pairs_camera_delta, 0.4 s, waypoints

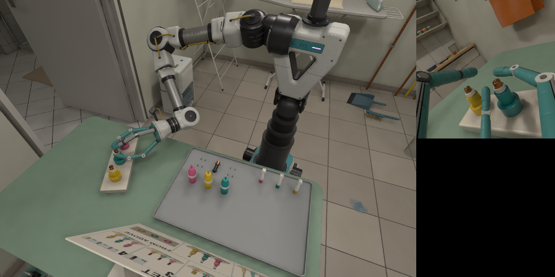R -322 38 800, -84 41 -36, -25 30 92, 30, tips 0 -22 199, 18 11 199, -19 11 199. Base. Camera 704, 1 -69 -72

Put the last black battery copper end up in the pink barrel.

position x=+16 y=-11 z=-30 rotation rx=-0.3 ry=+8.4 rz=-6.7 grip=+6 thumb thumb_x=+0 thumb_y=-3 thumb_z=+0 index index_x=+3 index_y=+2 index_z=+0 middle middle_x=-3 middle_y=+1 middle_z=+0 | base forward=+0 left=+0 turn_left=+0.0
